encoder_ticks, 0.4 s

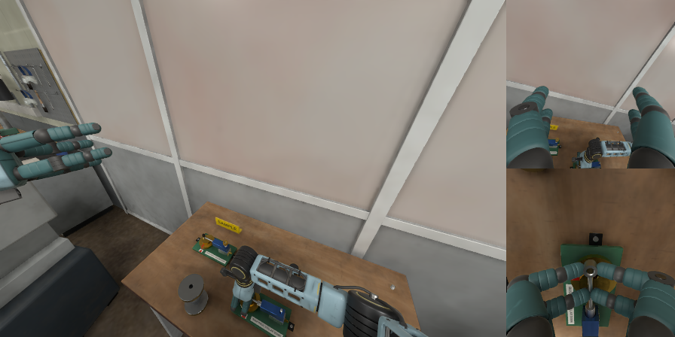R joints 42 8 -70 74 41 -85 86, 431 4 34, 0 0 -100, 90 -44 0, 11, tips 19 -14 108, 19 13 108, -19 7 107, -19 -8 107. L joints 31 40 31 132 -90 82 -67, 428 259 620, 74 -67 -7, -59 -70 41, 112, tips 19 66 131, 19 -66 131, -19 -66 131, -19 66 131. Torso joints 749. Base. Camera 144 -3 736, 86 -5 -50, -6 -100 0
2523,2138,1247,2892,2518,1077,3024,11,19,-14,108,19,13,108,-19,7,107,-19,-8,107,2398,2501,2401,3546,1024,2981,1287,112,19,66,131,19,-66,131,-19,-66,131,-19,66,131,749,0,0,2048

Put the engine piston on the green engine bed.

2518,2156,1253,2908,2520,1057,3041,0,19,-10,107,19,8,105,-19,4,105,-19,-5,105,2398,2502,2401,3546,1024,2981,1287,112,19,66,131,19,-66,131,-19,-66,131,-19,66,131,749,0,0,2048
